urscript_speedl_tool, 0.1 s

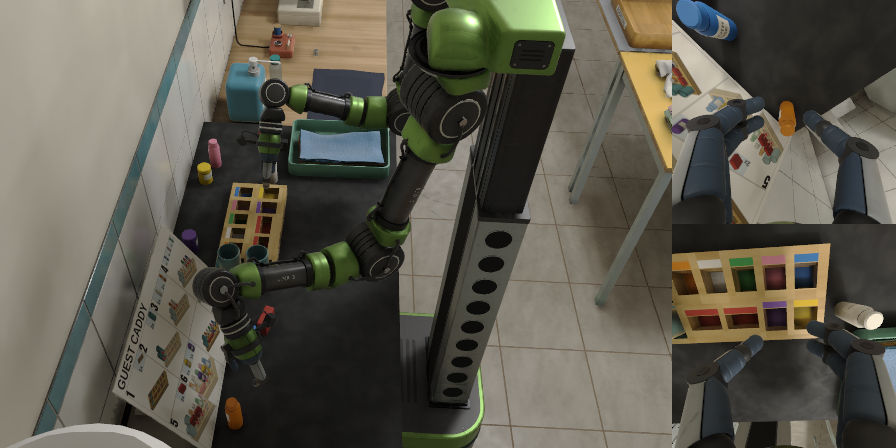R -159 1280 1325, -10 99 0, 1 0 100, 48, tips 0 -32 145, 12 33 147, -12 33 147. L -159 1269 727, 0 100 1, 67 0 -74, 43, tips 0 30 146, 12 -29 147, -12 -30 147. Base. Camera 1416, 2 74 67, 100 -2 0

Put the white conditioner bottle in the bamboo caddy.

speedl(in_tool([0.004, 0.135, 0.016, -0.01, -0.11, 0.03]), a=5) # right
rq_move(158) # right
set_thumb([0.000, 0.000, 0.000]) # right
set_index([0.000, 0.000, 0.000]) # right
set_middle([0.000, 0.000, 0.000]) # right
speedl(in_tool([0.000, 0.000, 0.000, 0.00, 0.00, 0.00]), a=5) # left
rq_move(169) # left
set_thumb([0.000, 0.000, 0.000]) # left
set_index([0.000, 0.000, 0.000]) # left
set_middle([0.000, 0.000, 0.000]) # left
set_base([0.000, 0.000, 0.00])
